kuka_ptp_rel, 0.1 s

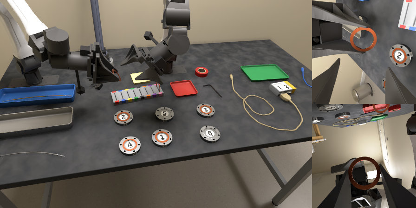R joints 40 -3 135 -26 41 -13, 288 53 971, -1 98 -19, -100 -1 0, 47. L joints 11 -4 110 51 41 21, 310 107 1001, 9 -79 -60, 5 61 -79, 72. Camera 908 60 1393, -72 17 -67, 20 98 4

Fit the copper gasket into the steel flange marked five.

R: PTP_REL {A1 0.00, A2 0.00, A3 0.01, A4 -0.16, A5 -0.05, A6 0.07}
R: GRIP(45.4)
L: PTP_REL {A1 0.19, A2 -2.02, A3 3.25, A4 -2.87, A5 -0.98, A6 2.83}
